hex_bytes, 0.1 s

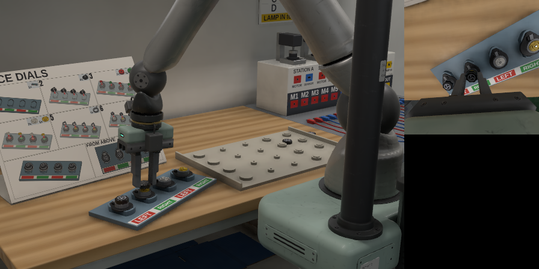R -126 450 1128, -6 100 -3, 83 7 56, 27. Base. Camera 507, 0 29 96, 100 0 0

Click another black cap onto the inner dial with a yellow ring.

8008018148097F4801D71800800800
